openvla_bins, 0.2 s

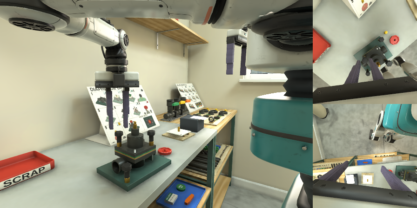R 346 -137 733, 0 99 13, -73 9 -67, 128. L -121 65 546, 0 99 14, 93 -5 37, 34. Base. Camera 1113, 0 -99 -13

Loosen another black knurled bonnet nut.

128 128 128 128 128 128 255 128 132 128 128 138 129 69 128 128 128
